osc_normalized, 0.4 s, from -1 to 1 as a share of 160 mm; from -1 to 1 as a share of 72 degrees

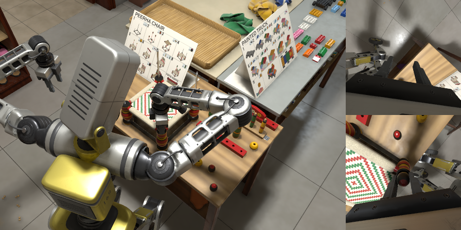R 327 -112 872, 0 1 -100, -91 -41 0, 30. L 349 379 942, 0 0 -100, 100 5 0, 54. Base. Camera -367 -395 1899, 59 20 -78, 32 -95 0

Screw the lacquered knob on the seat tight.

[0.000, 0.000, 0.000, 0.000, 0.000, 0.222, 0.18, 0.000, 0.000, 0.000, 0.000, 0.000, 0.000, 0.02, 0.000, 0.000, 0.000]
